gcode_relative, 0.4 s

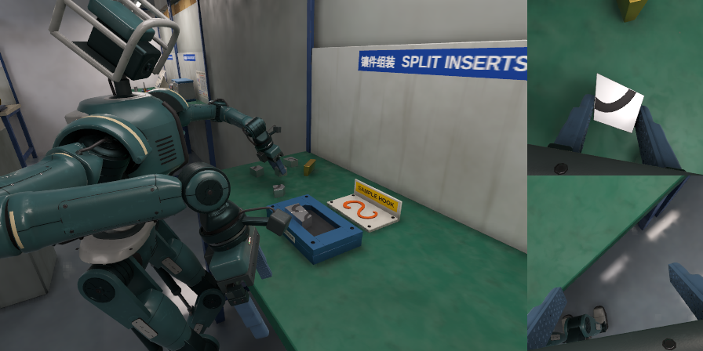R 364 -434 149, 33 -3 -94, -8 -100 0, 108. L 437 300 68, 39 24 -89, 52 -85 0, 43. Base. Camera 378 -794 514, 0 92 -39, 100 -2 -5

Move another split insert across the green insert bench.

T2 G91 G1 X-5.1 Y-6.7 Z-32.7 A0.1 B0.1 C1.1 S32.9
